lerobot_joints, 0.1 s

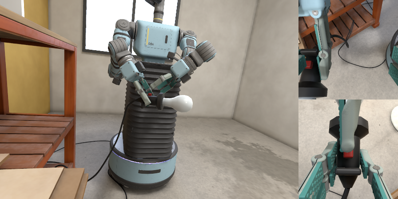R joints 30 4 89 34 -90 -56, 530 -119 232, 42 50 -76, 86 -48 16, 34. L joints 56 -16 41 -142 101 -104, 469 -79 264, -24 -68 -70, -85 49 -18, 120. Torso joints 126. Camera 1078 -237 345, -96 21 -20, 20 98 10
{"right_j1.pos": 30.3, "right_j2.pos": 4.0, "right_j3.pos": 88.6, "right_j4.pos": 34.2, "right_j5.pos": -90.1, "right_j6.pos": -56.2, "right_grip.pos": 28, "left_j1.pos": 56.1, "left_j2.pos": -15.9, "left_j3.pos": 40.6, "left_j4.pos": -142.4, "left_j5.pos": 100.6, "left_j6.pos": -104.2, "left_grip.pos": 100, "t1.pos": 126.1}

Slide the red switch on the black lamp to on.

{"right_j1.pos": 30.3, "right_j2.pos": 4.1, "right_j3.pos": 88.8, "right_j4.pos": 34.5, "right_j5.pos": -90.2, "right_j6.pos": -56.1, "right_grip.pos": 0, "left_j1.pos": 56.0, "left_j2.pos": -15.9, "left_j3.pos": 40.9, "left_j4.pos": -142.4, "left_j5.pos": 100.8, "left_j6.pos": -104.2, "left_grip.pos": 100, "t1.pos": 126.1}
